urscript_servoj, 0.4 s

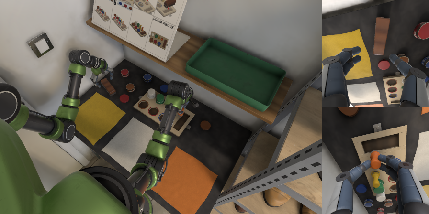R joints -16 24 88 -14 -77 -159, 640 -87 99, -4 0 -100, -99 11 4, 14, tips 0 -17 145, 12 14 146, -12 13 146. L joints 24 8 112 25 -88 146, 522 370 111, 0 0 -100, 96 -28 0, 66, tips 0 42 145, 12 -41 147, -12 -41 147. Torso joints 599. Base. Camera 131 -308 991, 43 30 -85, 59 -80 1
servoj([-0.2762, 0.4138, 1.5428, -0.2409, -1.3432, -2.7817]) # right
rq_move(227) # right
set_thumb([0.000, -0.017, 0.145]) # right
set_index([0.012, 0.014, 0.146]) # right
set_middle([-0.012, 0.013, 0.146]) # right
servoj([0.4258, 0.1464, 1.9521, 0.4301, -1.5281, 2.5451]) # left
rq_move(122) # left
set_thumb([0.000, 0.042, 0.145]) # left
set_index([0.012, -0.041, 0.147]) # left
set_middle([-0.012, -0.041, 0.147]) # left
set_torso([0.599])
set_base([0.000, 0.000, 0.0000])

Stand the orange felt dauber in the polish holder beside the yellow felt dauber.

servoj([-0.3353, 0.4806, 1.4125, -0.2254, -1.2769, -2.7819]) # right
rq_move(255) # right
set_thumb([0.000, -0.010, 0.142]) # right
set_index([0.012, 0.006, 0.143]) # right
set_middle([-0.012, 0.007, 0.144]) # right
servoj([0.4262, 0.1459, 1.9533, 0.4308, -1.5285, 2.5452]) # left
rq_move(121) # left
set_base([0.000, 0.000, 0.0001])
